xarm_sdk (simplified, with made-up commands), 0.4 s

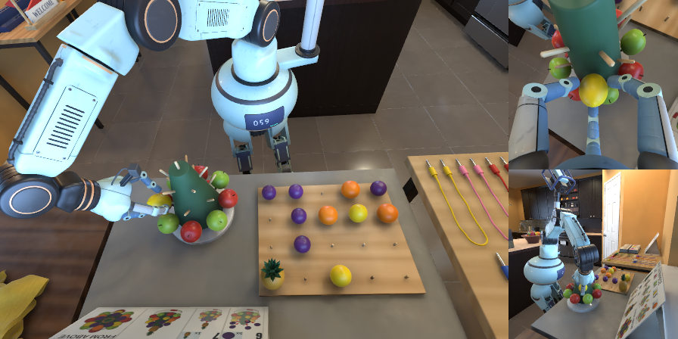R 361 -363 911, -23 51 -83, 91 -19 -37, 48, tips 0 -31 145, 29 16 145, -27 16 146. Base. Camera 721 -166 1426, -60 10 -80, 25 97 -7
arm.set_servo_cartesian([361.0, -363.2, 911.1, -155.8, -24.9, 67.3])
arm.set_gripper_position(285)
arm.move_thumb(0.0, -31.5, 144.9)
arm.move_index(28.9, 15.8, 145.3)
arm.move_middle(-27.1, 15.5, 145.6)
base.move(0.0, 0.0, 0.0)

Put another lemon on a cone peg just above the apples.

arm.set_servo_cartesian([377.6, -376.9, 940.6, -156.9, -23.6, 68.0])
arm.set_gripper_position(316)
arm.move_thumb(0.0, -34.3, 145.9)
arm.move_index(30.4, 17.3, 146.3)
arm.move_middle(-30.3, 17.2, 146.6)
base.move(0.0, 0.1, 0.0)
